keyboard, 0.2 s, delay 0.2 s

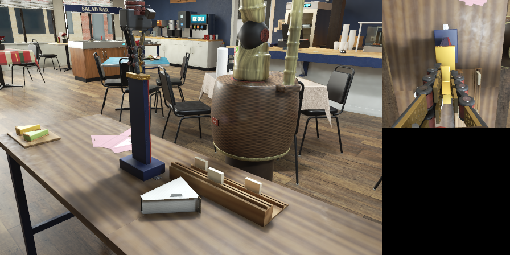R -177 129 999, 0 100 0, 70 0 72, 11. Base. Camera 511, 0 32 95, 100 -1 0

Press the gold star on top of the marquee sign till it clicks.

> z11
